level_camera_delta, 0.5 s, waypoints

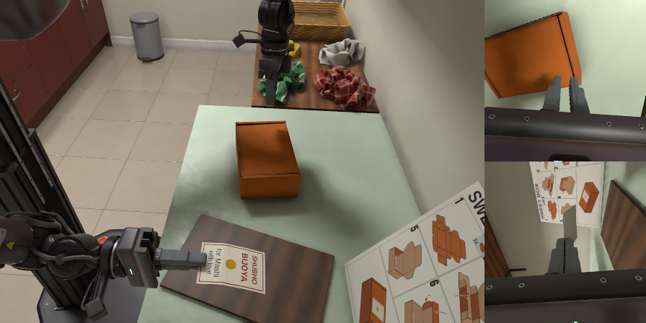R -64 507 306, 100 0 -4, 0 100 0, 0. L 82 487 770, 0 99 -14, 29 13 95, 12. Base. Camera 641, 1 68 74, 100 -1 0

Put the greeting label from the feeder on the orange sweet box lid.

R543502695500491500500 L500500501 B500500500
